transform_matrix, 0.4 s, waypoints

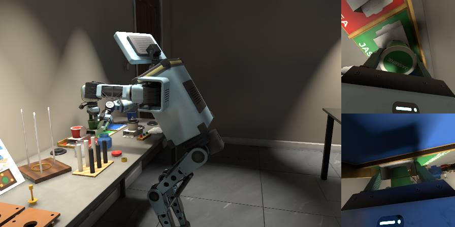R 579 -43 25, 2 79 -61, -100 1 -2, 84. L 583 8 76, 1 0 -100, 80 -60 1, 79. Base. Camera -432 1569 533, 28 -94 -21, -96 -28 -1
right matrix: 0.007 -1.000 0.016 0.579 -0.610 0.009 0.793 -0.043 -0.793 -0.016 -0.610 0.025; gripper: 0.084
left matrix: 0.601 0.799 0.007 0.583 0.799 -0.601 -0.004 0.008 0.001 0.008 -1.000 0.076; gripper: 0.079
base: 0.000 0.000 0.000

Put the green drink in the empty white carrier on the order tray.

right matrix: 0.005 -1.000 0.002 0.577 -0.614 -0.001 0.789 -0.043 -0.789 -0.005 -0.614 0.022; gripper: 0.098
left matrix: 0.605 0.796 0.007 0.583 0.797 -0.605 -0.004 0.008 0.001 0.008 -1.000 0.074; gripper: 0.094
